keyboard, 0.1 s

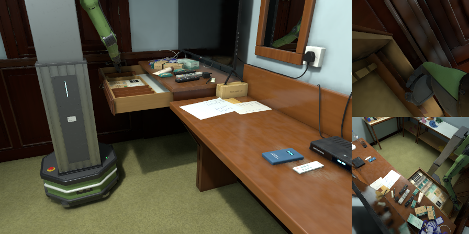R -492 482 2144, 24 90 36, -43 -23 87, 13, tips 15 34 124, 24 61 125, 7 61 126, -10 41 66. Base. Camera 1226, 0 39 92, 100 0 0

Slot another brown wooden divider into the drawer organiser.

> f5 x1
